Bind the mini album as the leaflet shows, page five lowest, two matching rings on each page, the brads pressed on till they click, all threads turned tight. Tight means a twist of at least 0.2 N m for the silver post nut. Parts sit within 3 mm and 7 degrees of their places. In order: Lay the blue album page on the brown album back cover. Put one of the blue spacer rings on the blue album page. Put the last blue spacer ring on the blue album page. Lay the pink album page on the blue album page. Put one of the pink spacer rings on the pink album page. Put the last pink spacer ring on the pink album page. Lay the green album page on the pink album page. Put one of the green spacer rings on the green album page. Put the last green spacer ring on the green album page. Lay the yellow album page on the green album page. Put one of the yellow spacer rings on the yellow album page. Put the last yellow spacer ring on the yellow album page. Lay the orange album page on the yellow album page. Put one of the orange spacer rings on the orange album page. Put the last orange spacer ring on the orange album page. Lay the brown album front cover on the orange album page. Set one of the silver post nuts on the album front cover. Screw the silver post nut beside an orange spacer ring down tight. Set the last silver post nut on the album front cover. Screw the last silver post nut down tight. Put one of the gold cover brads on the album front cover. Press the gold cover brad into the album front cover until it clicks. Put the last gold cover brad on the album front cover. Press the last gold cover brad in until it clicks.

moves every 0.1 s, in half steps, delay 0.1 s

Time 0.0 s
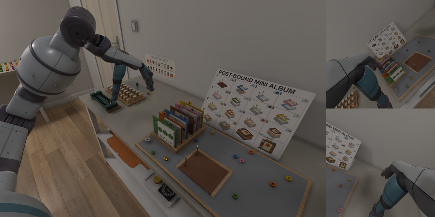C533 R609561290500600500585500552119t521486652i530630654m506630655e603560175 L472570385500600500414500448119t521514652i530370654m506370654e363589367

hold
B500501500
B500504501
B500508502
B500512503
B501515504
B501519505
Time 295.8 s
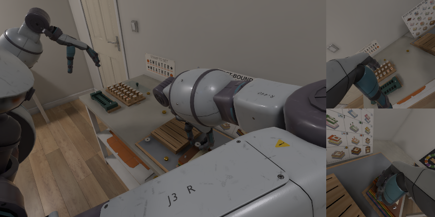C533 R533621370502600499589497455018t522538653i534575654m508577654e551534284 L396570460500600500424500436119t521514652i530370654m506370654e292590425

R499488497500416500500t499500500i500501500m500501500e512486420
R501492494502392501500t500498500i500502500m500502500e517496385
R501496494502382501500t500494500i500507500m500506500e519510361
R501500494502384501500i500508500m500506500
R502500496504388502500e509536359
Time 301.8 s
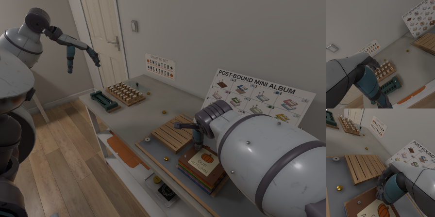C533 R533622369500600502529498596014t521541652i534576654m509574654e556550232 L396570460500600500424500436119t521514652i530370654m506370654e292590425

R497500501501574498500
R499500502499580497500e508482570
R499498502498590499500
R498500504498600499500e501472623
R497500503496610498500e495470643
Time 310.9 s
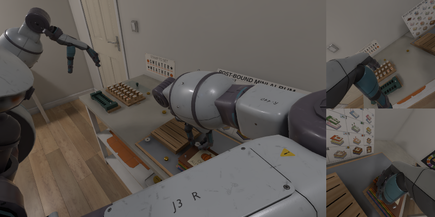C533 R532622370502600500588498452014t521542653i534576654m509576654e552537283 L396570460500600500423500436119t521514652i530370654m506370654e292589424

R500500500497502501500e497494507
Rt505518494i498491497m499490496e497490503
Rt504514496i498493498m499493498
hold
R498500499500496500500t502507498i499496499m500496499
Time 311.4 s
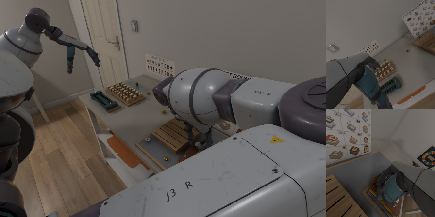C533 R532622370502600499587497450014t522542653i534577654m508576655e550534286 L396570460500600500424500436119t521514652i530370654m506370654e292589424

R498500499500490500500t499500500i500499500m501500500
R500498500500490500500t499499500i500500499
R500494500m501501500
R500492500500476500500t500500499i500500499m500501499
R498488499500436500500t500499500i500501500m500501499e510486439
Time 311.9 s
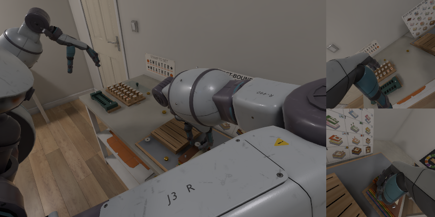C533 R532621370503600499592497460018t522540653i534578654m509579655e551534283 L396570460500600500424500436119t521514652i530370654m506370654e292589424

R499490497500402500500t500495500i500505501m500504499e517488400
R500494496502384501500t500491500i500507500m500507499e519502370
R501498494502382501500i500505500m500506500
R501500494502388501500i500502500e516532353
R502500496504394502500
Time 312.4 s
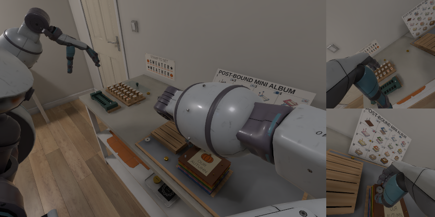C533 R532620370502600500585498552033t522531653i534585654m509585654e555535254 L396570460500600500423500436119t521514652i530370654m506370654e292589424

R503498499504406502500e502532384
R503500497504416502500e496522412
R503500499504422502500e491504437
R503500499503430503500
R504500500501438503500
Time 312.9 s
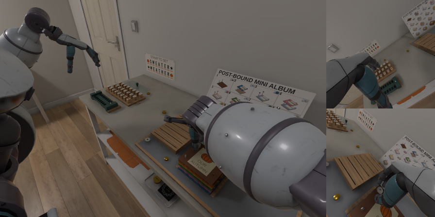C533 R532620369502600502526498596034t522531653i534585654m509585654e554539234 L396570460500600500424500436119t521514652i530370654m506370654e292589424

R504500500501442503500e505532480
R504500500501444503500e512558483
R504502500501442503500e517580492
R504502500501440503500
R504502502499438502500
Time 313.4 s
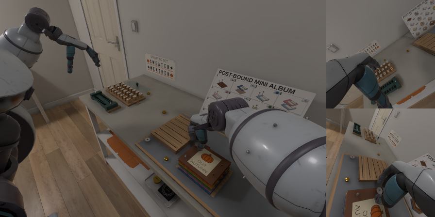C533 R533620369500600503474497596034t522531653i534585654m509585654e556552232 L396570460500600500424500436119t521514652i530370654m506370654e292589424

R501500503499436502500
R501502503499428502500
R502502501499420502500
R503502503497410501500e512528585
R503502503497396501500
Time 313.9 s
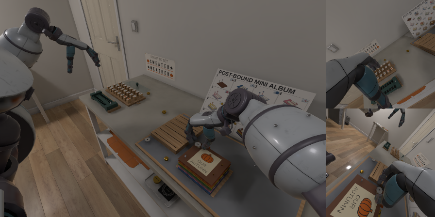C533 R533620369498600503424497565034t522531653i534585654m509585654e559561240 L396570460500600500424500436119t521514652i530370654m506370654e292589424

R499500506497384501500e504514631
R498504505496378500500e496504639
R498502505496376498500e487482639
R498504504496376498500e481480630
R498502504496392498500
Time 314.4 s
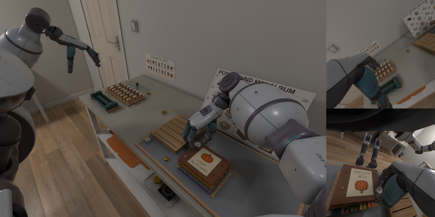C533 R534620370497600501410497456034t522531653i534585654m509585654e559563276 L396570460500600500424500436119t521514652i530370654m506370654e292589425

R498502504495436498500
hold
R501500498
hold
hold
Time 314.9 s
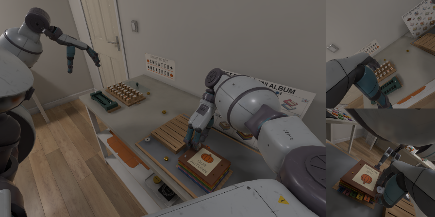C533 R533620370498600498426497433034t522531653i534585654m509585654e557563284 L396570460500600500423500436119t521514652i530370654m506370654e292589424

R499506502
R500510500t500503500i500496500m500497500
Rm500496500
Rt500503500i500495500m500496500
Rt499503500i500495500m500496500
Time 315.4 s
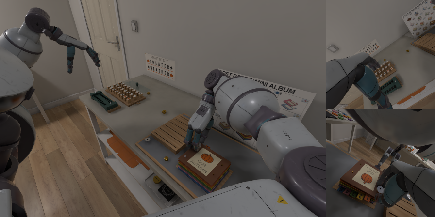C533 R533622370498600498426497433027t522534653i534581654m509582654e557563284 L396570460500600500424500436119t521514652i530370654m506370654e292589424

Rm500496500
Rt500503500i500495500m500496500
Ri499500500m500496500
Rt500503501m500496501
Rt500503501i500501500m500496501
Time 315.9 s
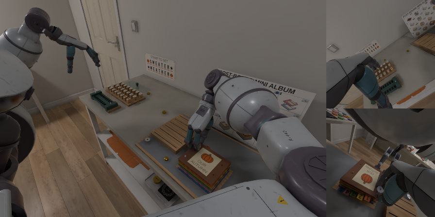C533 R533622370498600498426497433020t522537653i533578655m509576655e557563284 L396570460500600500424500436119t521514652i530370654m506370654e292589424

Rt500504500m500501500
Rt500507498i500495499m500496498
R500502500500508500500t501515495i499491498m500492496
R498502499501548498500t502521492i498488496m499487494e508498462
R498502499501592498500t502518494i498490497m499490495e516500422
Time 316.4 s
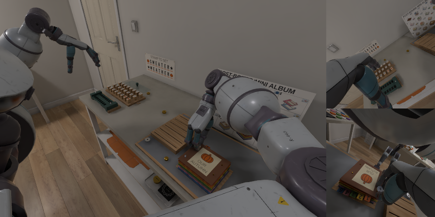C533 R533622371498600498422497437016t521540653i534576655m509575654e557564284 L396570460500600500424500436119t521514652i530370654m506370654e292589424

R499500497502616501500t501514496i498492498m499493497e518502387
R501500498503622503500t501517495i498492497m500493497e514498372
R499500497504624502500t502520494i498491497m500492497
R498500499504622502500t502521493i498490496m500491496e499486366
R498498499504610502500
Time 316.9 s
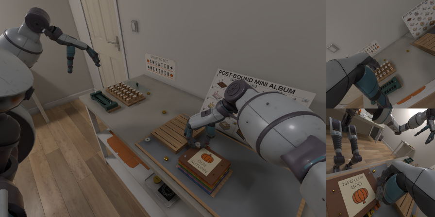C533 R533622370499600499407499536015t522539653i533576654m509573654e560562258 L396570460500600500423500436119t521514652i530370654m506370654e292589424

R497498501504596502500e489470407
R497498501504584502500
R496498500504574500500
R495498502504564500500e487460461
R495498502504560500500
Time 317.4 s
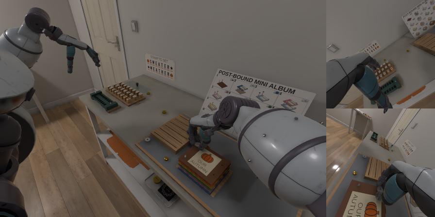C533 R533622370499600501465498594015t521539653i533575654m509573654e557553234 L396569460500600500423500436119t521514652i530370654m506370654e292589425

R497498503502558501500
R497498503500558500500e498494486
R497500503501560498500e502516495
R497500503501560498500
R497498503503562499500i499492498
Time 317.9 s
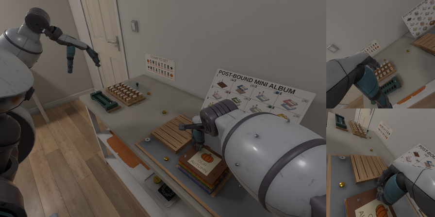C533 R533622370499600502517498599015t519539653i533575654m509574654e556550232 L396570459500600500423500436119t521514652i530370654m506370654e292589425

R497498503501568498500
R497500503501576498500e505484553
R498500504499582497500
R498500504499592497500e504472598
R498500504499602497500
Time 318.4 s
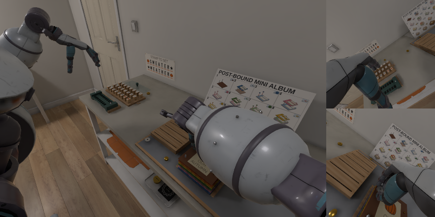C533 R533622370500600502576498565015t519539652i534575654m509574654e557547246 L396569459500600500424500436119t521514652i530370654m506370654e292589425

R498500504497612497500e496474641
R500500504496618498500t506521493
R501500503496622498500e478476646
R499500502495622498500e461442638
R500500500495588496500e461438601
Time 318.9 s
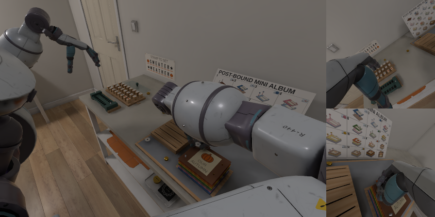C533 R533622370501600501594499467015t519539652i534575654m509575654e554540279 L396569460500600500424500436119t521514652i530370654m506370654e292589425

R500500500495542496500
hold
hold
hold
R500498500499496502500t505514496i499494498m499493497
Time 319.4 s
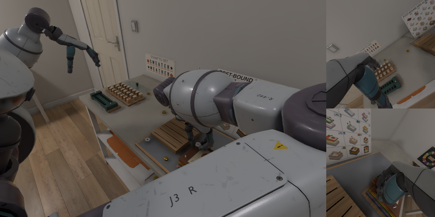C533 R533622370503600499587497451015t519540652i534575654m509575654e551536285 L396570460500600500424500436119t521514652i530370654m506370654e292589425

R500498500499490502500t501503499i500499499m500498499
R500496500500492500500t500499500i500501500m500501500
R500492500500490500500
R498490499500458500500t500499500i500501500m500501500e505484460
R499488497502418501500m500501500e510482419
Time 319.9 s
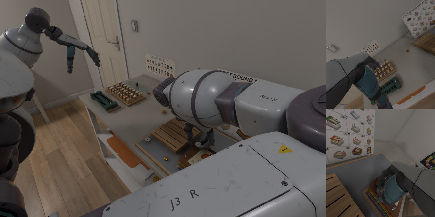C533 R533621370502600499594497466019t519538652i534577654m509577654e552534281 L396570460500600500424500436119t521514652i530370654m506370654e292589425

R501492494502392501500t500496500i500504500m500504500e518496383
R501494494502382501500t501493500i500507500m500508500e520512360
R501500494502382501500t502495500e517528352
R502500496504388502500t502497501e510538357
R501498498504400500500t501499501i500502500
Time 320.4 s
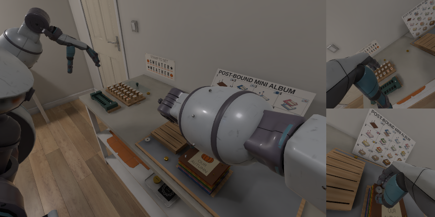C533 R533620369502600500580498560032t521532653i534584654m509585654e555537250 L396570460500600500423500436119t521514652i530370654m506370654e292589424

R501498498504412502500e498528403
R503500499504418502500e491508428
R504498500503426503500
R503500499503434503500e495508463
R502500501503438503500
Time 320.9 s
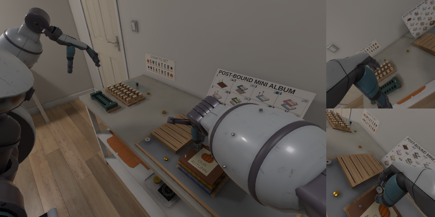C533 R533620369501600501521498598033t521531653i534585654m509585654e554540233 L396570460500600500424500436119t521514652i530370654m506370654e292589425

R504498502504440502500e507544484
R505498502502440501500e517578488
R504502500499438502500e518584504
R504502500499438502500
R501502503501436503500
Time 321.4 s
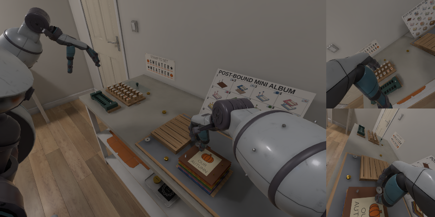C533 R534620369500600502472498596033t521531653i534585654m509585654e556552231 L396570460500600500424500436119t521514652i530370654m506370654e292589424

R500500504499430502500
R501502503499420502500e513532563
R501502503499412502500
R500502504497400501500e510522603
R500502504498388499500
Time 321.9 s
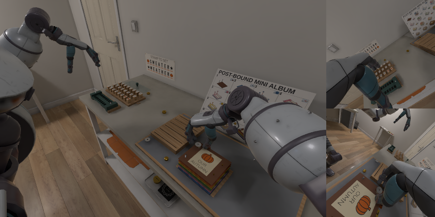C533 R534620369498600502412497547033t521531653i534585654m509585654e560564249 L396569460500600500424500436119t521514652i530370654m506370654e292589424

R498500505498380499500e499510638
R498502505496376500500e490492638
R495502506496376498500e483480635
R496504505496382498500e479482614
R497502503496422498500
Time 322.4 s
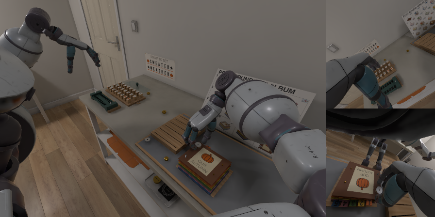C533 R533621370497600500417498444033t521531653i534585654m509585654e558563280 L396570460500600500424500436119t521514652i530370654m506370654e292589425

R499500502496468498500
R501500498
hold
Rt501503500m500499500
R499502502t501505500i500496500m500495500
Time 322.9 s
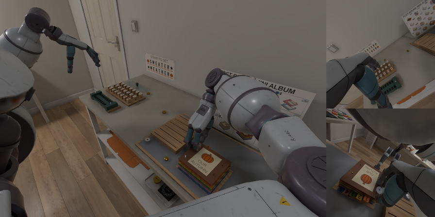C533 R533621370498600498426497433033t521532653i534585654m509585654e557563284 L396570460500600500423500436119t521514652i530370654m506370654e292589425

R502504501e498482505
R503506499e497476501
R503506499t500505499i499499500m500498499e498480505
R500508500t499500500m500499500
R500506500t500499500i500499500
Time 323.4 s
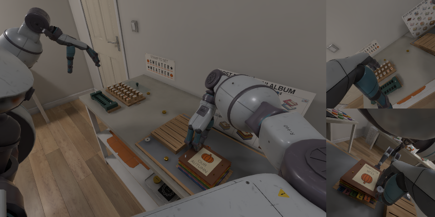C533 R534622370498600498426497433023t522537653i534581654m509580654e557559284 L396570460500600500424500436119t521514652i530370654m506370654e292589424

R500504500500498500500
Rm500501500
Rt500498500
hold
Rt499499500m500499500
R500502500t500503500i500496500m500495500
R500500500
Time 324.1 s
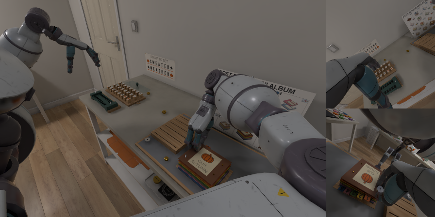C533 R534622370498600498426497433021t522537653i534580654m509579654e557559284 L396570460500600500424500436119t521514652i530370654m506370654e292589425

Ri500496500m500495500
R500500500t500498500i500496500m500501500
Rt500509498i499496499m500495498
Rt502522493i498491497m499489495
Rt502527491i498489496m499487494
Rt502522492i498491496m499490495
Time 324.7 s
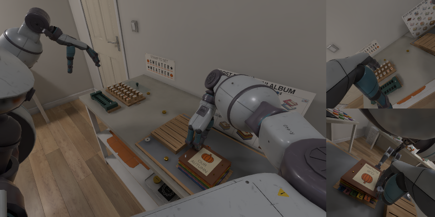C533 R534622370498600498426497433014t522541652i534575654m509575654e557559284 L396570460500600500424500436119t521514652i530370654m506370654e292589425

Rt502522493i498489497m500489496
hold
Ri498489497
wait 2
R500500500500508500500
R500504500500524500500
R501506498500536500500
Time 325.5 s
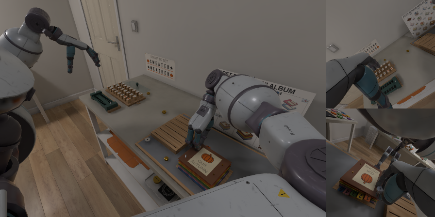C533 R534622371498600498421497438014t521541653i534575655m509575654e557560283 L396570460500600500423500436119t521514652i530370654m506370654e292589425

R501508498500540500500t503524492i498488496m499488495
R501508498500540500500t505527490i498488495m499486494
R500506500500540500500t507530488i497486495m499484493
R500506500500536500500t509532487m498483492
R500506500501528503500i497487495
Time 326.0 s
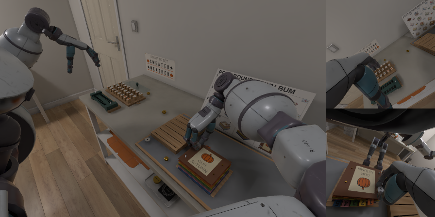C533 R534622370498600499405498468013t517542652i534574654m509576654e559562274 L396570460500600500423500436119t521514652i530370654m506370654e292589425

R500506500501520503500
R499506502500516500500
R497506501500514500500t510531488
R497506501500514500500
R500506500500514500500
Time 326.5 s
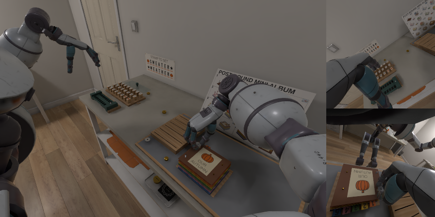C533 R534622370498600499402498482012t517542652i534574654m507575654e559562270 L396570460500600500423500436119t521514652i530370654m506370654e292589425

R500506500500514500500t511530488m500484493
R500506500501516503500
R500506500499516502500
R500508500500514500500
R497506501500514500500t511529489
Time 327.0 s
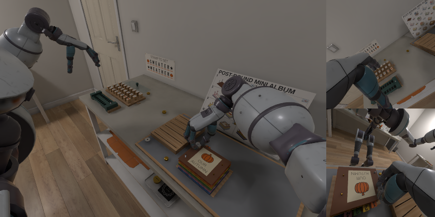C533 R534622370498600499400498494012t518542652i534574654m508575654e560563267 L396570460500600500424500436119t521514652i530370654m506370654e292589425

R498506499500516500500
R500506500500516500500
R500506500502514501500
R500508500501514503500
R500506500499516502500
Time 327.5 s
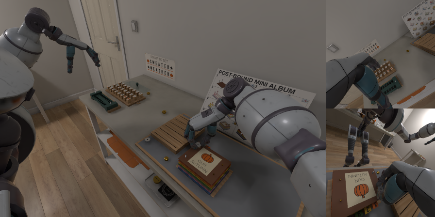C533 R534622370497600500400497506012t519542652i534574654m508575654e560564263 L396570460500600500424500436119t521514652i530370654m506370654e292589425

R500506500500516500500t512529489m500485493
R498508499500520500500
R498506499500530500500
R500506500500534500500
R500506500502526501500
